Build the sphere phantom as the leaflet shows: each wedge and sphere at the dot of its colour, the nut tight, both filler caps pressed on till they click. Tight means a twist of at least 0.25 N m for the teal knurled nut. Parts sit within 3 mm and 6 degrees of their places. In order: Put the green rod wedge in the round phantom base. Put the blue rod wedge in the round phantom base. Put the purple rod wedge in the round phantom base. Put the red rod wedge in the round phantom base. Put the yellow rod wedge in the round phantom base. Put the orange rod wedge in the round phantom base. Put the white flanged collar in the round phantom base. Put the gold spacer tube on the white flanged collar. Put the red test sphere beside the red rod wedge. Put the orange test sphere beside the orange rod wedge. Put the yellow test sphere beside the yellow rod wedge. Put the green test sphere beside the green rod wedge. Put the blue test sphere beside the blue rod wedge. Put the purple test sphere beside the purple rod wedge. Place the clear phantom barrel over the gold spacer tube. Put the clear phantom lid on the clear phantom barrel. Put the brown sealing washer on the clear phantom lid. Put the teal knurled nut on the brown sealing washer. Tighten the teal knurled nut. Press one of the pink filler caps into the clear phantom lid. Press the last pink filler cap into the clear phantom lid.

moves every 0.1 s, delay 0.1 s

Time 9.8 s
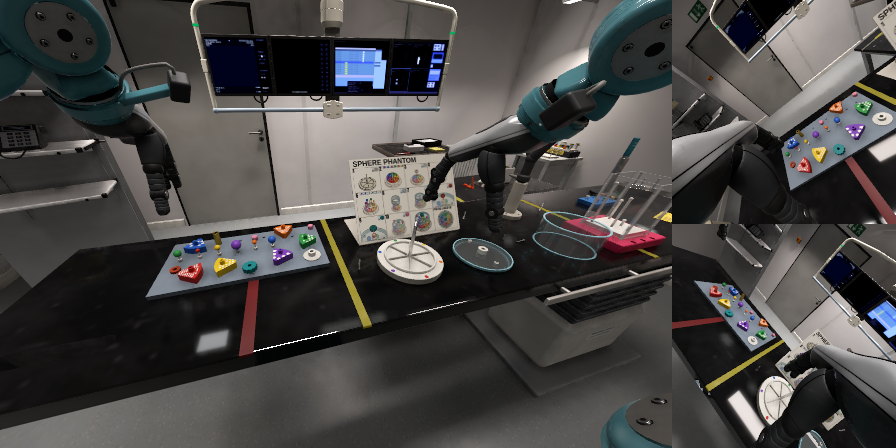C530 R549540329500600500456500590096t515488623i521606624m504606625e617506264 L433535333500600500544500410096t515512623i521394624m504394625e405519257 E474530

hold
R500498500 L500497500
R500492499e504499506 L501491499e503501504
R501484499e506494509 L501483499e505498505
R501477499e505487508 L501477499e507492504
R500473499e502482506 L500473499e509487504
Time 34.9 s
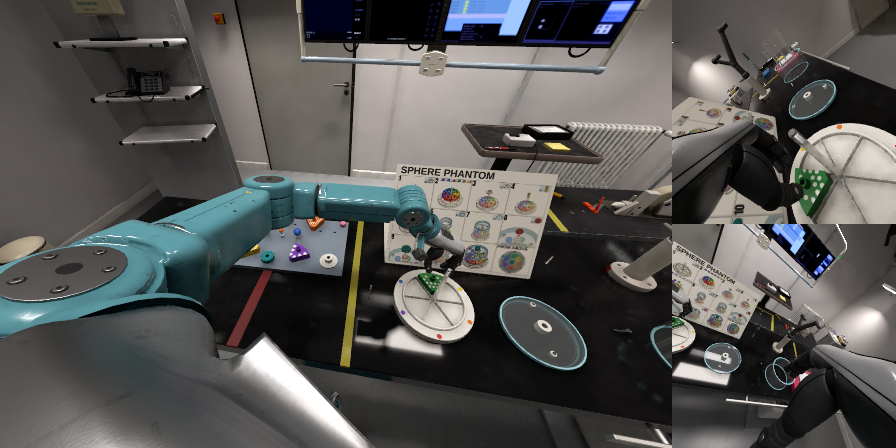C542 R618535231500600500563500577096t515488623i521606624m504606625e594507142 L566617337503600499400503492026t515474624i522433626m504433626e468565338 E539542

hold
L500500500
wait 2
Lt500501500i500498500m500500499
Lt500509502i499488502m500509493
Lt499522502i496475502m501521476
Lt500529500i495471499m501522461
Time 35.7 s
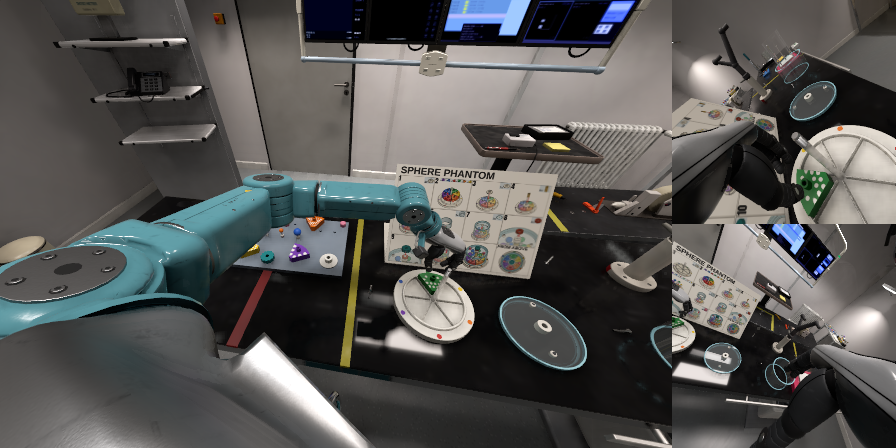C542 R618535231500600500563500577096t515488623i521606624m504606625e594507142 L566616337503600499400503492031t515479626i521426627m504439621e468565338 E539542

Lt500529497i495474496m502513460
Lm501503473
hold
Lt500504499
hold
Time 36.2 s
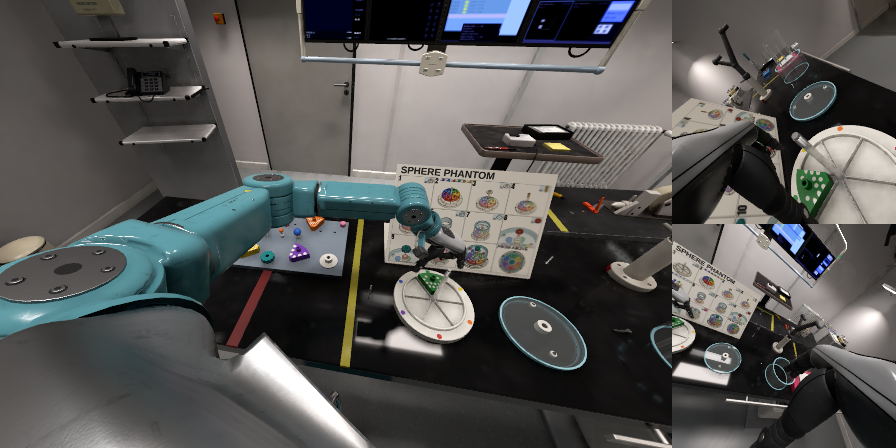C542 R618535231500600500563500577096t515488623i521606624m504606625e594507142 L566616337503600499400503492071t515512623i516395624m506457575e468565338 E539542

L497500502500498501500t500491501i499505501
L490500504500495501500t500487501i499511501
L479500508500490500500t500487501i500512501
L468500513500484500500t500491500i500513500e468497504
L458501517500479500500i500513500e461497503
L450501520500475500500i500513500e455498501
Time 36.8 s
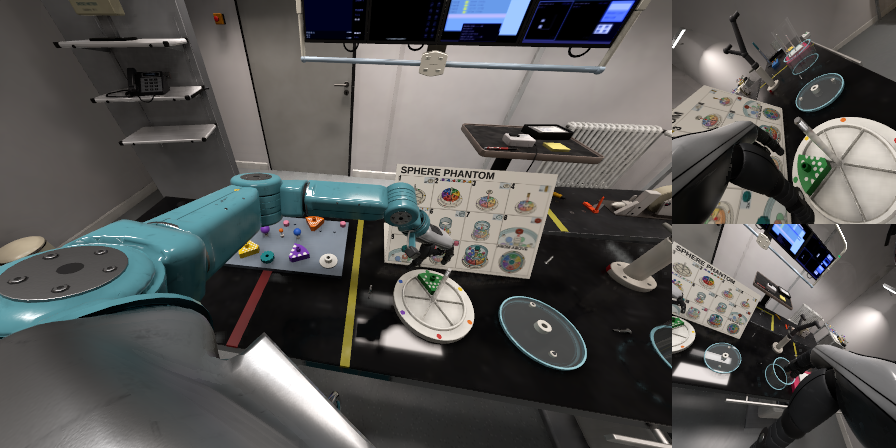C542 R618535231500600500563500577096t515488623i521606624m504606625e594507142 L558616340502600499402502478051t515499626i515409625m506457575e461564339 E539542

L445501521500472501500t500498498i500513500
L443500522500471501500t500492500i500512500
L444500523500472501500t500487500i500511500
L444501523500472501500t500488500i500505500
L444501522500471501500t500490500i500503500
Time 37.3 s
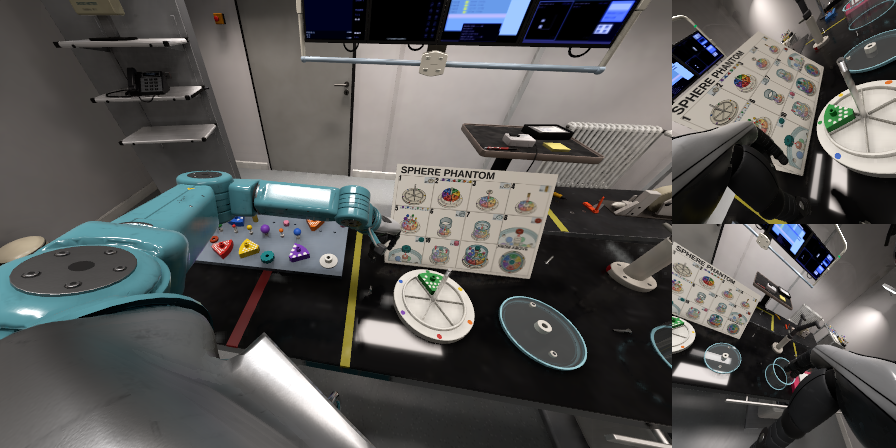C542 R618535231500600500563500577096t515488623i521606624m504606625e594507142 L530616351502600501424502435032t515489625i515428625m506457574e437563338 E539542

L444501522500471500500t500490500
L444501522500472500500t500499500i500504500e468486489
L444501522500472501500t501496499i501508498m500500498e470485489
L444500523500472501500t500497500i500501500m500499500e474485489
L444501523499472501500t500496500i500501500m500499500
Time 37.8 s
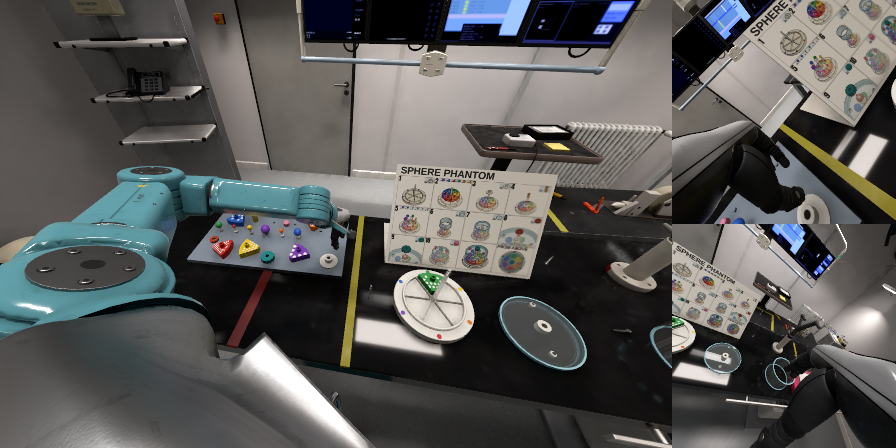C542 R618535231500600500563500577096t515488623i521606624m504606625e595507142 L503617362502600501462502408019t515479624i515432625m506457574e419557332 E539542

L444501523499471501500t500493499i500504499m500500499
L444501522500471501500t500499500i500499500m500500501
L444500522500472501500i500497500
L443501522500472501500m500500501
L443501523500472500500
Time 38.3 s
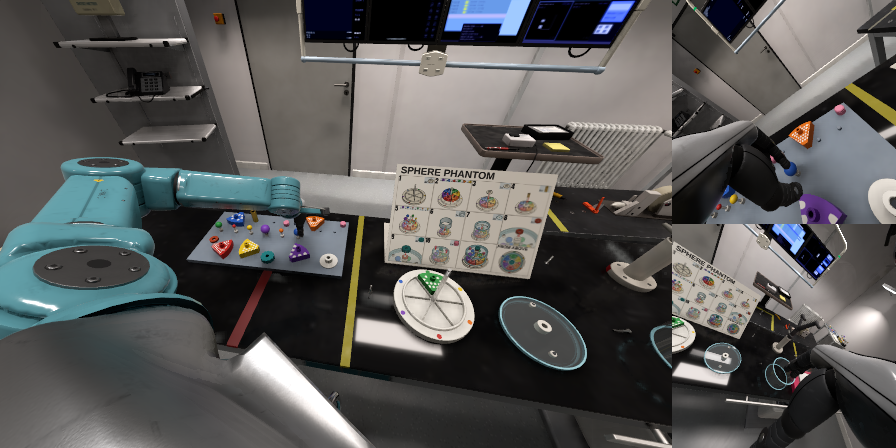C542 R618535231500600500563500577096t515488623i521606624m504606625e595507142 L471617375500600501518501402014t515474624i516434625m506456574e408551326 E539542

L444501523500472500500
L444500523500471501500
L444500522500471501500
L444500522500472500500
L445500522500473500500
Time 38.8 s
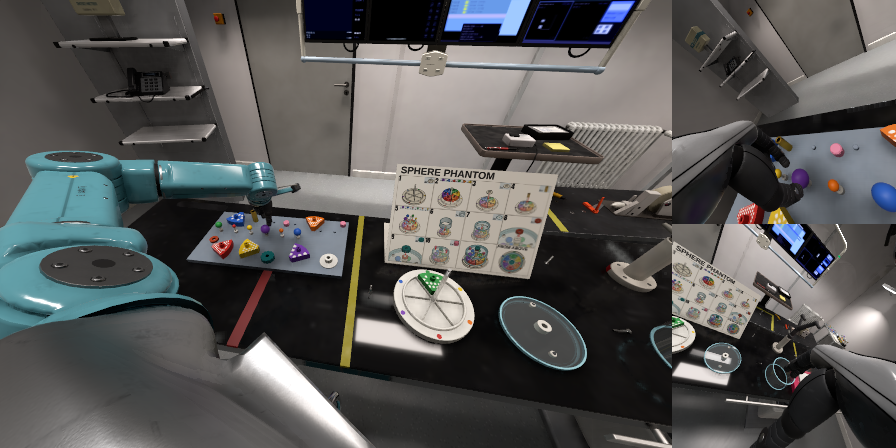C542 R618535231500600500563500577096t515488623i521606624m504606625e594507142 L441617387500600500564501423015t515475624i516432625m506456574e403547323 E539542

L449501520500474501500
L455501518500477501500
L462500515500481500500
L470500512500485500500
L478500509501489501500
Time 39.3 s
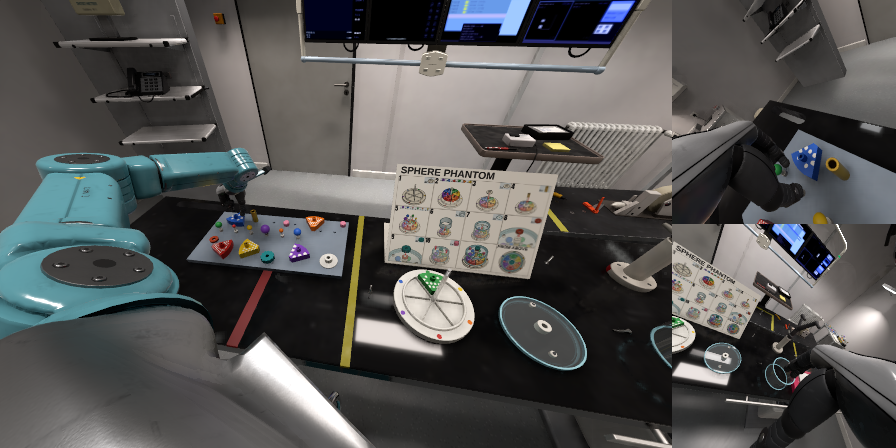C542 R618535231500600500563500577096t515488623i521606624m504606625e594507142 L416618397500600500591500458015t515475624i516432625m506456574e405549324 E539542

L485500506501492501500
L492500504
L497500502
hold
L500500500500500500500
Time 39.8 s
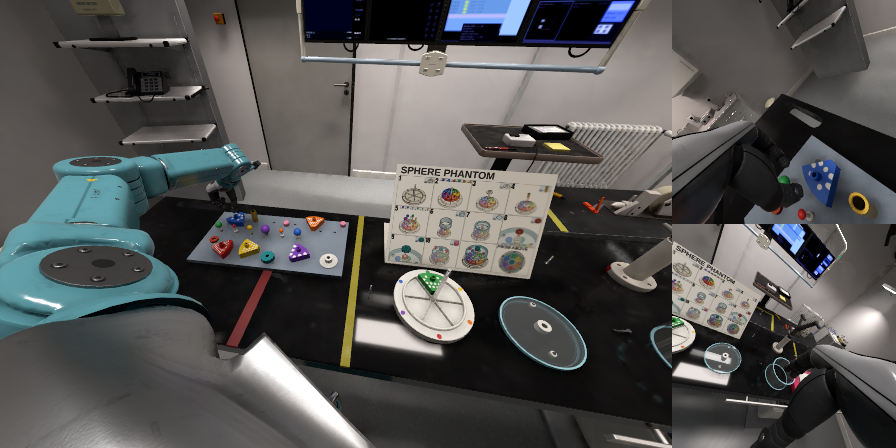C542 R618535231500600500563500577096t515488623i521606624m504606625e594507142 L408618400500600500595500470015t515475624i516432625m506456574e408550326 E539542

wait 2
L501505503
L502510506
L503516509e513508509
L503519510
L503518508
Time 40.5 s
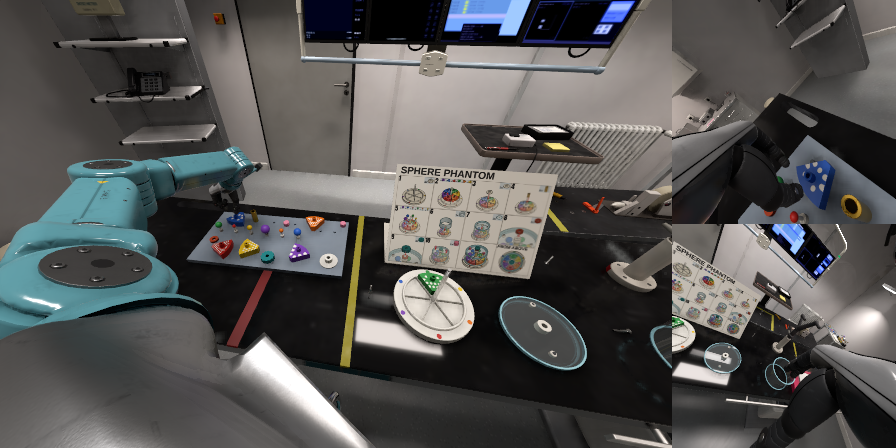C542 R618535231500600500563500577096t515488623i521606624m504606625e594507142 L409622402500600500595500470015t515475624i516432625m506456574e411553328 E539542

L501516504
L500511501
L500507500
hold
hold
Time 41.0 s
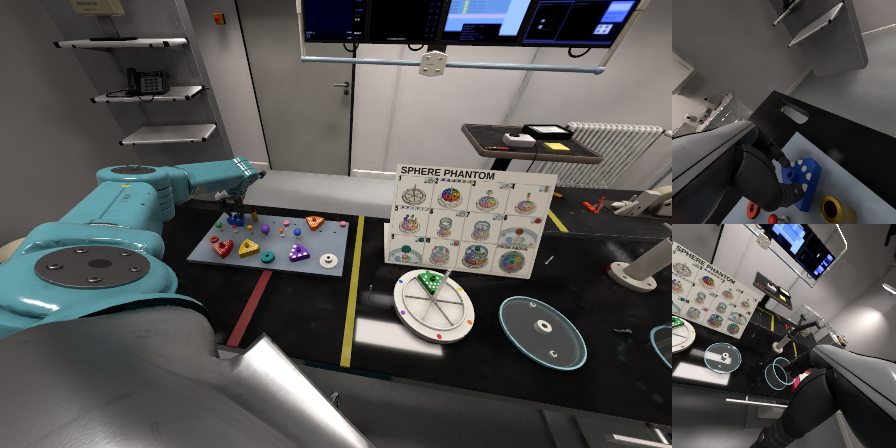C542 R618535231500600500563500577096t515488623i521606624m504606625e595507142 L410629404500600500595500470015t515475624i516432625m506456574e415556330 E539542

hold
Lt500495500i500502500
hold
Lt500495500i500503500
Lt500496500
Lt500496500i500503500
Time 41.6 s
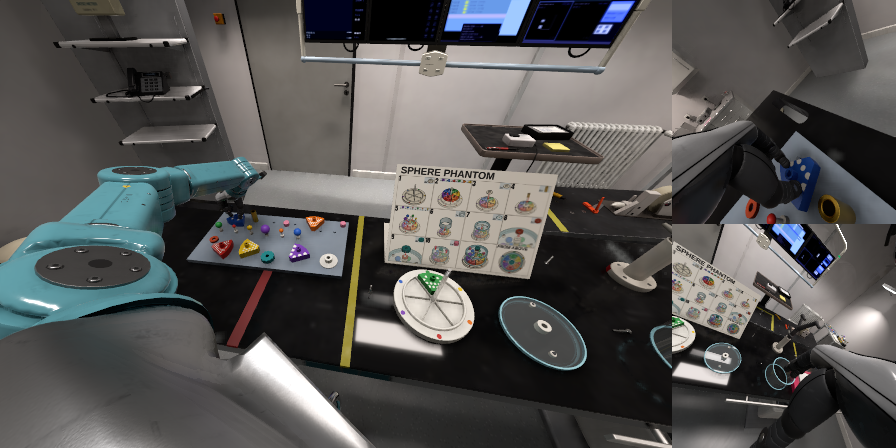C542 R618535231500600500563500577096t515488623i521606624m504606625e594507142 L410629404500600500595500470010t515470624i516434625m506456574e415557330 E539542

Lt500496500
Lt500496500i500503500
Lt500496500
Lt500496500i500503501
Lt500501500i500503501
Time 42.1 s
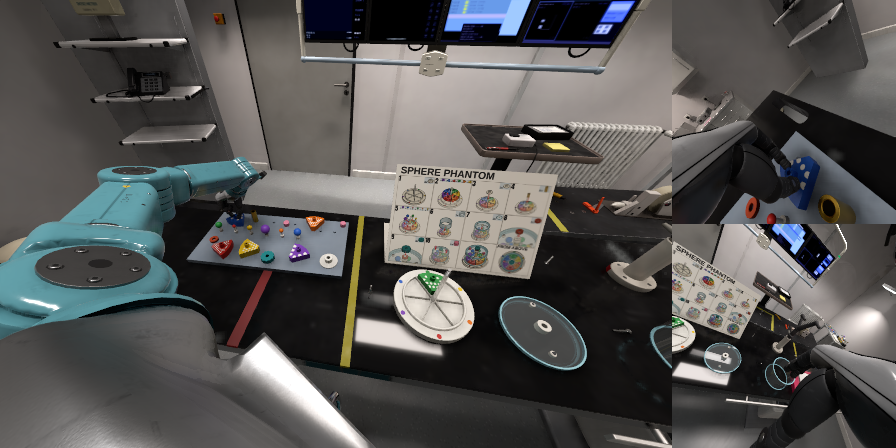C542 R618535231500600500563500577096t515488623i521606624m504606625e594507142 L410629404500600500595500470003t515465624i516438625m506456574e415557330 E539542

Lt500498499i500501499
Lt500494498i500504498m500500498
Lt501491497i501505497m500500497
Li501506498m500500497
Lm500500497
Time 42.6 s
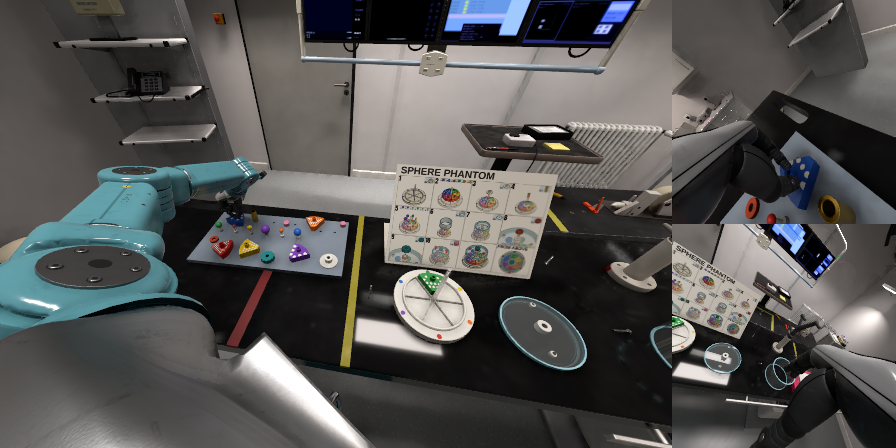C542 R618535231500600500563500577096t515488623i521606624m504606625e594507142 L410629404500600500595500470001t515464624i516439625m506456573e415557330 E539542

Lt500496499i500504499m500500497
Lt500498500i500502500m500500497
Lm500500497
hold
Li500504499m500500499
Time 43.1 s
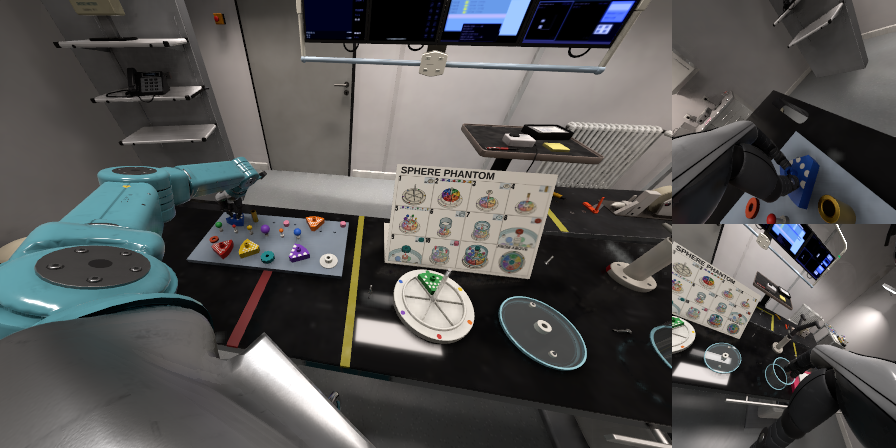C542 R618535231500600500563500577096t515488623i521606624m504606625e594507142 L410629404500600500595500470002t515464624i515438625m507456569e415557330 E539542

hold
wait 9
L500496500
L500492500
L500486500
L502482498500501500500
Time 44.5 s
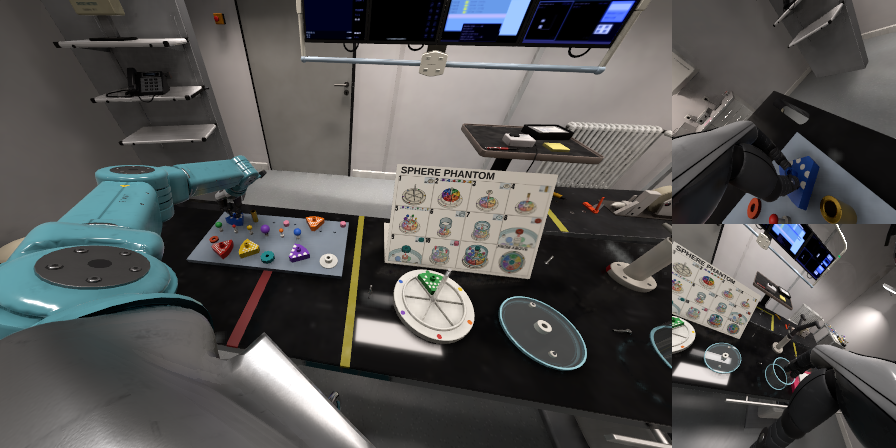C542 R618535231500600500563500577096t515488623i521606624m504606625e594507142 L410627404500600500595500470002t515464624i515438625m507456567e415556330 E539542

L511476493500506500500
L522472486499512500500t500496499i501504499m500500501
L533471478499518500500t500495499i501505499m499500500
L542473473499522500500t500494498i501506498m500500499
L549479471499523500500t500493498i501507498m500500498
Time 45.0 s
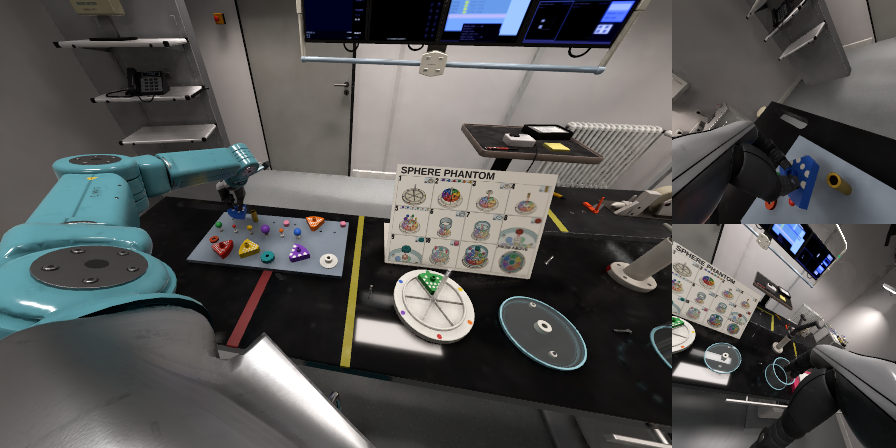C542 R618535231500600500563500577096t515488623i521606624m504606625e595507142 L418615399499600500589500455002t515464624i516438625m506456568e407549325 E539542

L553486471499523500500m500500497
L555493472498523500500t500493498i501507498
L556498473498522500500m500499498
L557503473498521500500m500499498
L557506474499521500500
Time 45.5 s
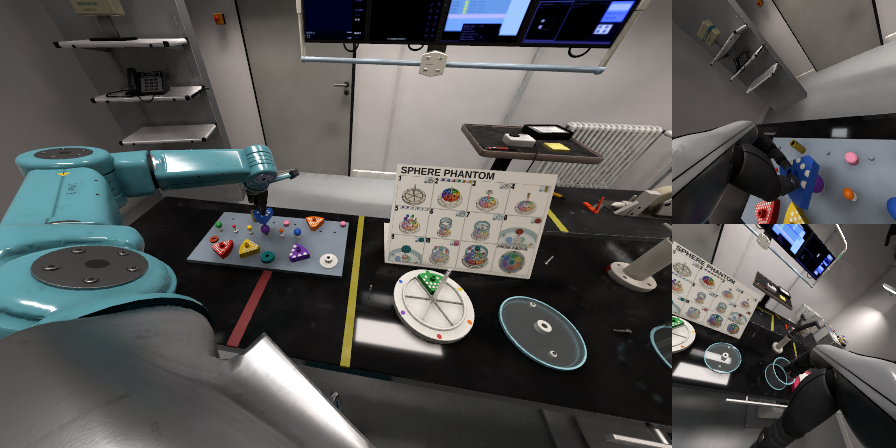C542 R618535231500600500563500577096t515488623i521606624m504606625e595507142 L445608384498600499564500423001t515463624i516439625m506456564e404546323 E539542

L556507475499521500500
L556506475499520500500e521514514
L556505474500520500500e524513515
L557504474500521500500
L556504474499521501500
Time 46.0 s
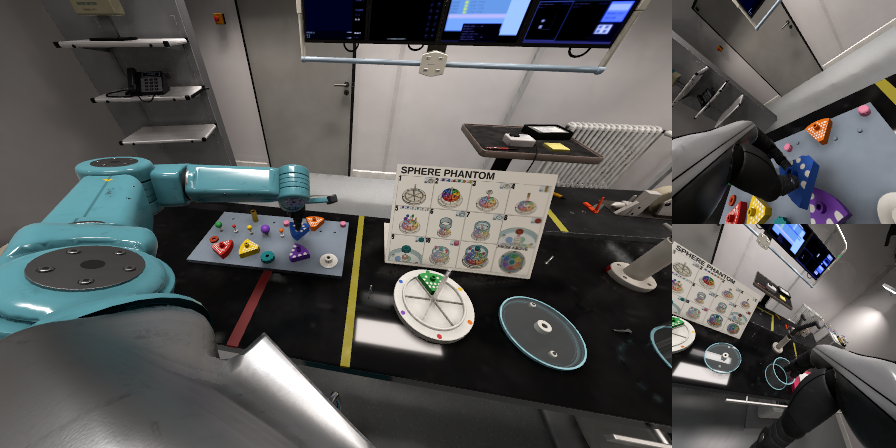C542 R618535231500600500563500577096t515488623i521606624m504606625e594507142 L475611371497600499532500405001t515463624i516439625m506455563e413553330 E539542

L556502474499521501500
L556501474500522500500
L556501473500522500500
L555501473500522500500e539511509
L555500473500521501500e542509508
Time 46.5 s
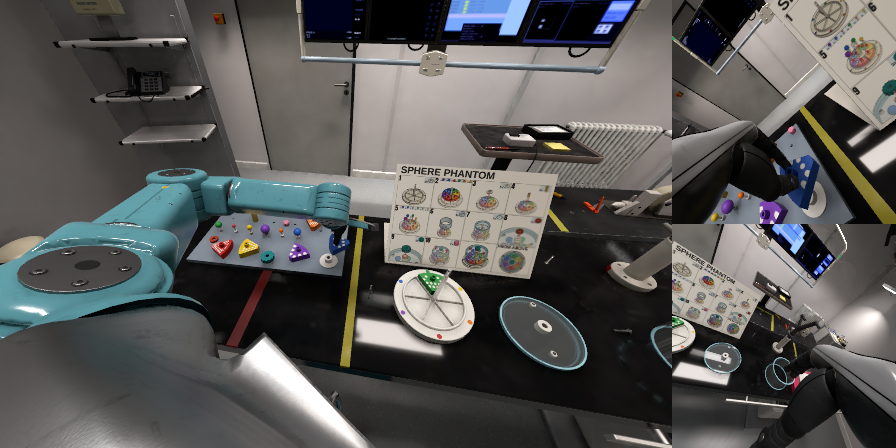C542 R618535231500600500563500577096t515488623i521606624m504606625e594507142 L504612357495600500493500400001t515463624i516439625m506455563e431562336 E539542

L556500473500521500500e542507506
L556501473500522500500
L555501474500522500500
L553501474500520500500
L548502477500518500500
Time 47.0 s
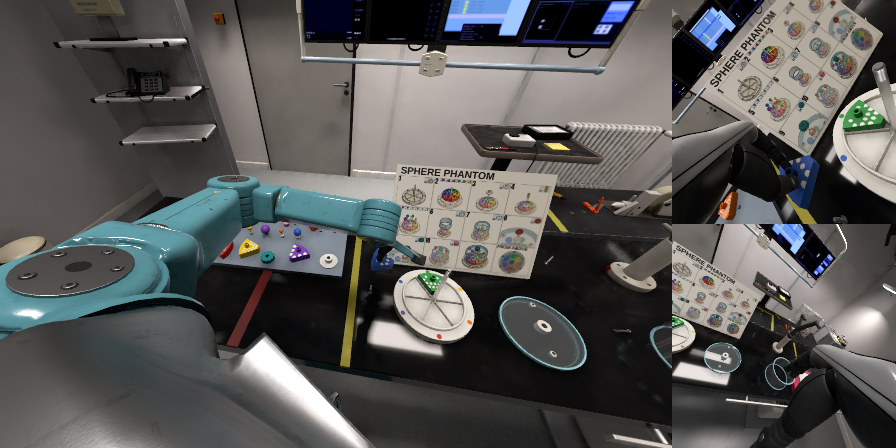C542 R618535231500600500563500577096t515488623i521606624m504606625e595507142 L533613343494600502455500411001t515463624i516439625m506455563e454566339 E539542

L542503480500516500500e533501497
L531508484501512500500e525502496
L521512488501507500500e519506494
L512513492501503500500e511506495
L506511496
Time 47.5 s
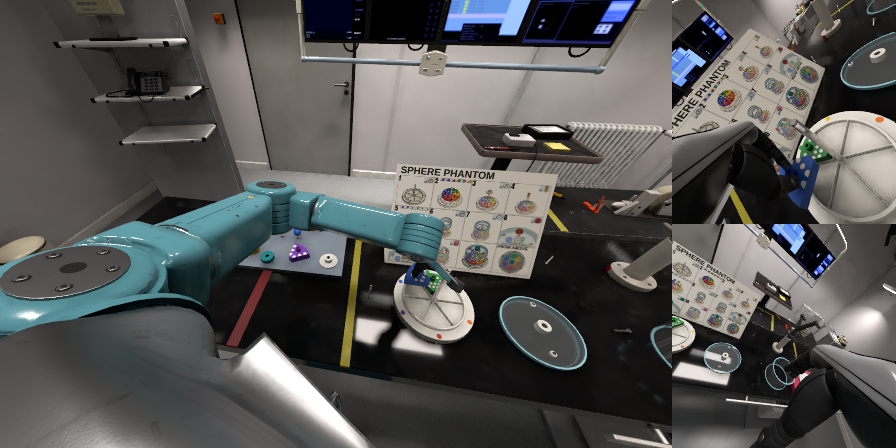C542 R618535231500600500563500577096t515488623i521606624m504606625e594507142 L552615333494600505435500424001t515463624i516439625m506455563e469568336 E539542

L502506499500500500500
hold
hold
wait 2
L500501500500501500500
L499503500500503500500
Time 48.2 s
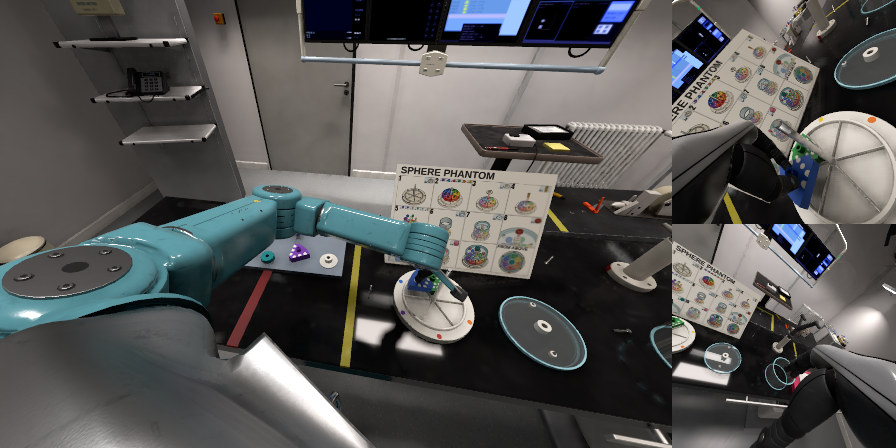C542 R618535231500600500563500577096t515488623i521606624m504606625e594507142 L554619332494600505434500425001t515463624i516439625m506455563e471570335 E539542

L499504501499503500500
L499505501499503500500
L499505500
L499505500
L500505500
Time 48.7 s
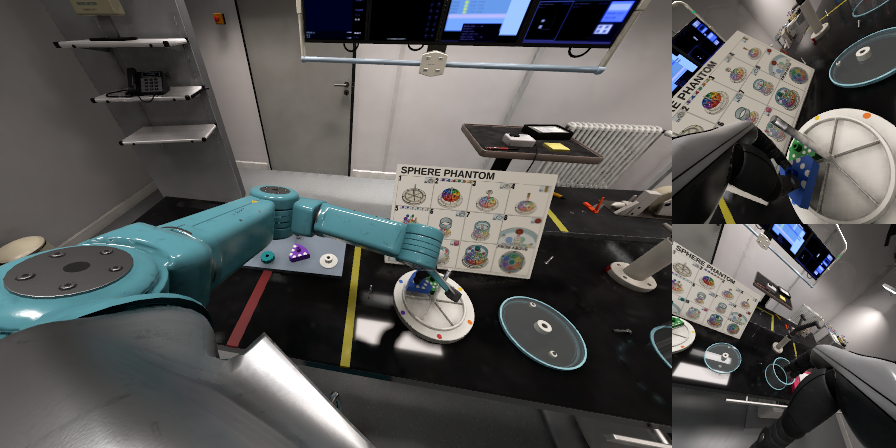C542 R618535231500600500563500577096t515488623i521606624m504606625e594507142 L554621332494600505431499428001t515463624i516439625m506455563e470570335 E539542

L500505500
L500505499t502493498
L501505499
L501505500499500499500
L500504500499500498500
